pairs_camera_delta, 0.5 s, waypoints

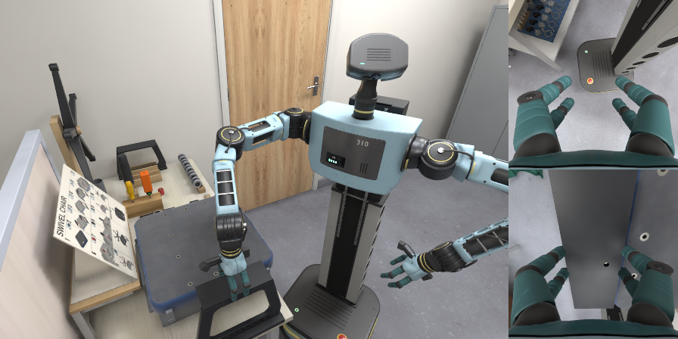R -61 336 859, 2 85 53, -45 -46 76, 74, tips 18 -44 131, 19 46 131, -19 46 131, -19 -44 132. L 487 365 1018, -37 51 78, 71 -38 59, 60, tips 19 38 131, 19 -38 131, -19 -38 131, -19 38 131. Base. Camera 1635, -2 -85 -52

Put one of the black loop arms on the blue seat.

R: position x=-52 y=-18 z=+41 rotation rx=-0.1 ry=+0.2 rz=-0.3 grip=-15 thumb thumb_x=+0 thumb_y=+32 thumb_z=-6 index index_x=+0 index_y=-48 index_z=-12 middle middle_x=+0 middle_y=-48 middle_z=-12 ring ring_x=+0 ring_y=+47 ring_z=-12 | L: position x=+0 y=+0 z=+0 grip=+1 thumb thumb_x=+0 thumb_y=+0 thumb_z=+0 index index_x=+0 index_y=-1 index_z=+0 middle middle_x=+0 middle_y=-1 middle_z=+0 ring ring_x=+0 ring_y=+0 ring_z=+0
